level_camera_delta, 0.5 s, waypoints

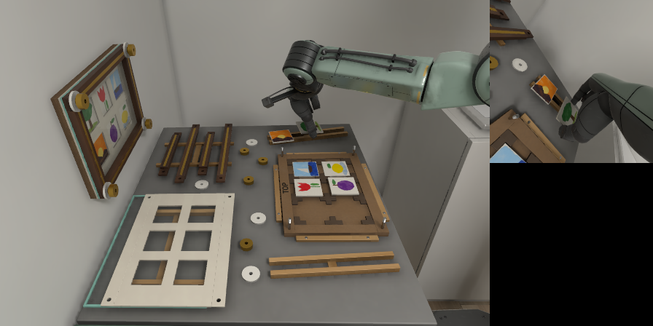R 152 460 814, 34 94 7, -12 -3 99, 35, tips 20 19 149, 19 94 150, 8 52 81, -14 50 72. Base. Camera 1306, -2 58 81, 100 4 0

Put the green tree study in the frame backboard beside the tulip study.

R485494308497513534485t500505499i501495500m500500500r500499501 B500500500
